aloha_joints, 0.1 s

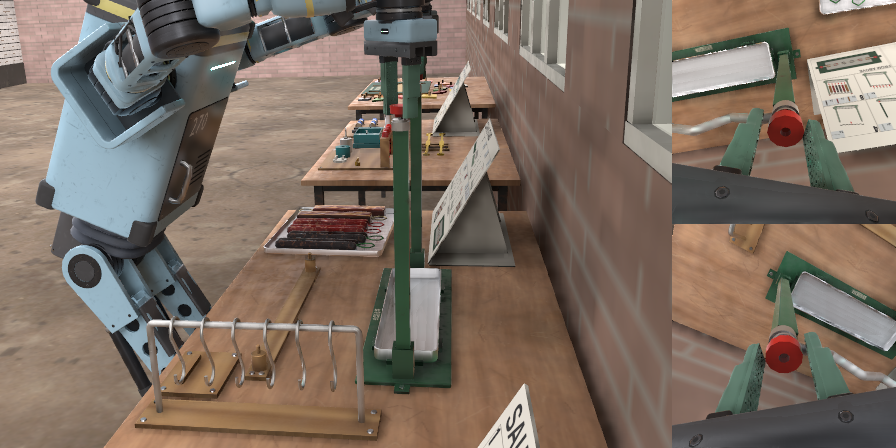R joints 143 52 -109 70 106 -102 157, 546 -441 429, 0 1 -100, -64 77 0, 37. L joints 129 5 -83 62 101 -105 -144, 546 12 433, 0 0 -100, 41 91 0, 37. Torso joints 442. Base. Camera 617 -1490 576, -15 95 -29, 99 15 -4
[2.251, 0.089, -1.450, 1.090, 1.761, -1.831, -2.517, 0.34, 2.502, 0.915, -1.898, 1.224, 1.842, -1.778, 2.738, 0.34, 0.442, 0.000, 0.000, 0.000]

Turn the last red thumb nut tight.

[2.258, 0.084, -1.462, 1.081, 1.770, -1.831, -2.078, 0.34, 2.490, 0.913, -1.877, 1.217, 1.831, -1.792, 2.295, 0.34, 0.442, 0.000, 0.000, 0.000]
